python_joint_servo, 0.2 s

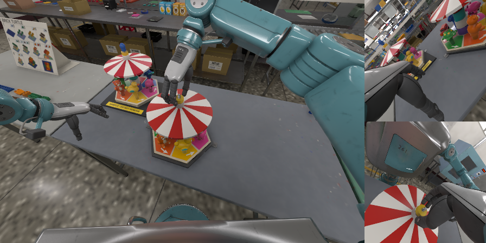R joints 104 12 -78 70 126 -95 -76, 464 -3 230, 0 1 -100, -76 65 1, 36, tips 15 21 125, 21 72 126, 4 72 125. L joints 33 83 -26 124 78 -53 8, 453 330 106, 0 0 -100, -87 50 0, 96, tips 15 12 123, 21 -106 124, 4 -106 125. Torso joints 240. Base. Camera 171 -3 486, 61 -2 -79, -3 -100 0
right.servo_j([1.820, 0.210, -1.364, 1.220, 2.202, -1.659, -1.318])
right.gripper.move(0.036)
right.move_thumb(0.015, 0.021, 0.125)
right.move_index(0.021, 0.072, 0.126)
right.move_middle(0.004, 0.072, 0.125)
left.servo_j([0.578, 1.456, -0.461, 2.160, 1.361, -0.930, 0.144])
left.gripper.move(0.096)
left.move_thumb(0.015, 0.012, 0.123)
left.move_index(0.021, -0.106, 0.124)
left.move_middle(0.004, -0.106, 0.125)
torso.move(0.240)
base.move(0.000, 0.000, 0.000)

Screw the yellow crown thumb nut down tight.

right.servo_j([1.869, 0.024, -1.430, 0.965, 2.223, -1.942, -1.767])
right.move_index(0.021, 0.073, 0.125)
left.servo_j([0.577, 1.456, -0.461, 2.159, 1.361, -0.928, 0.144])
